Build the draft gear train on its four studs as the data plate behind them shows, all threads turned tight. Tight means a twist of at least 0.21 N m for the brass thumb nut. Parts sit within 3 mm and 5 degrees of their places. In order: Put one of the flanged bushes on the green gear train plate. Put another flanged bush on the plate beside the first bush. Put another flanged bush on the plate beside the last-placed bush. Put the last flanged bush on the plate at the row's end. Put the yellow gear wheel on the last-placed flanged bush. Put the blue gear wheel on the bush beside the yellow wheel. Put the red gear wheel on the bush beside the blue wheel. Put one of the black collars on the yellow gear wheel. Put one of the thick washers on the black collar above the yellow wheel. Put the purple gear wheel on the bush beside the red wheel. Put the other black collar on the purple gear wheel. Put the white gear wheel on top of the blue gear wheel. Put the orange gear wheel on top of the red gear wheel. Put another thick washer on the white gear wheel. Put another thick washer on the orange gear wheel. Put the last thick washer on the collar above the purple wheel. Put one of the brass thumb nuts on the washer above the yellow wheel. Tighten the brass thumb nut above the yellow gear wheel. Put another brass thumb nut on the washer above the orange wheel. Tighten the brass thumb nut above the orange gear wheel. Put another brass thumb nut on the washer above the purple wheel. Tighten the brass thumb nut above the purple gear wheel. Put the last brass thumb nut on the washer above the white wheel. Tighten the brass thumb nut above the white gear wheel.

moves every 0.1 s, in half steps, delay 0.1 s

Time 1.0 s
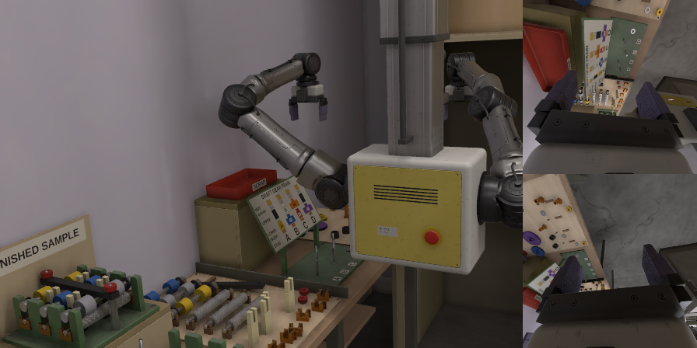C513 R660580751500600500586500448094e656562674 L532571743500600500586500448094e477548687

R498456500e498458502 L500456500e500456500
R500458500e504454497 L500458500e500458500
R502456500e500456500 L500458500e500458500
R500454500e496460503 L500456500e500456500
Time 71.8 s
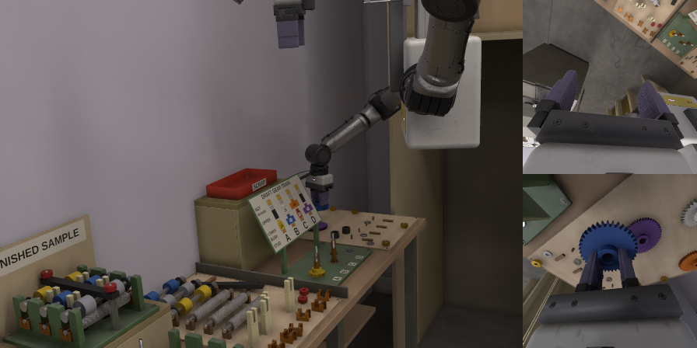C513 R546657776500600500440500580027e611571805 L513508557500600500517500599094e585485525

R584500435500518500500
R565500418498520500500e514498500
R542500405498522500500
R510500397500524500500
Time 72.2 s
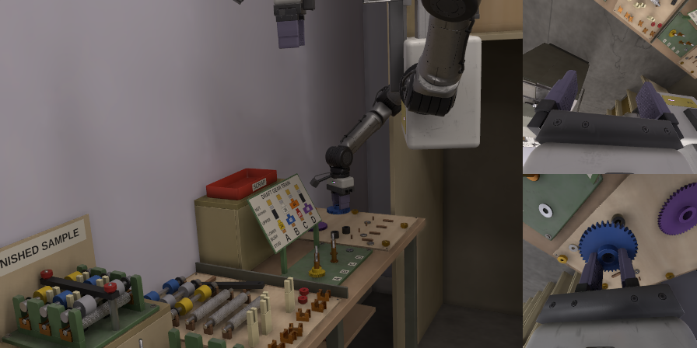C513 R560658760500600500452500588027e615571805 L513508557500600500517500599094e585485525

R490500394500522500500
R471500393498520500500
R460500399498518500500
R451500403500518500500
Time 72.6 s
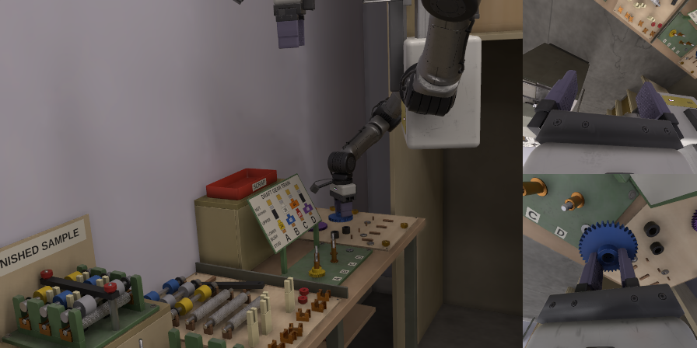C513 R556658739500600500466500594027e607587797 L513508557500600500517500599094e585485525

R447498406500516500500
R445498406498514500500
R445500406498516500500e431564431
R445502406500518502500e432560425
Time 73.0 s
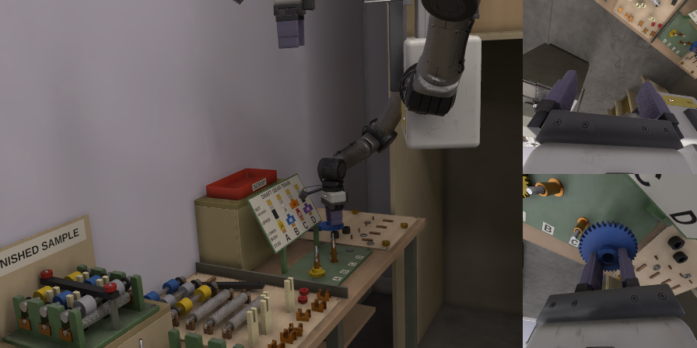C513 R545659720500600499477501597027e595602784 L513508557500600500517500599094e585485525

R445504406500520502500e435554418
R450508413500516500500
R459512426500510500500
R471516452
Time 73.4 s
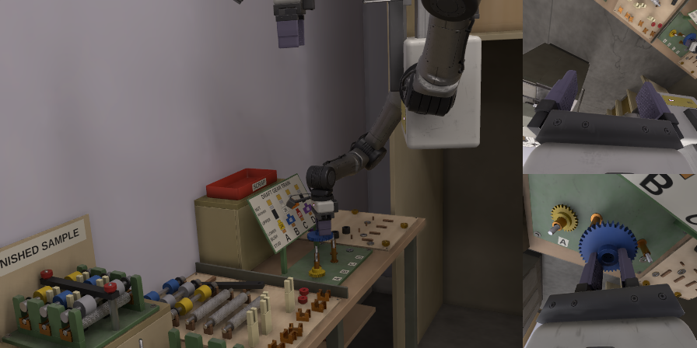C513 R535661702500600500488500599027e583612768 L513508557500600500517500599094e585485525

R486518478
R495512495
hold
hold
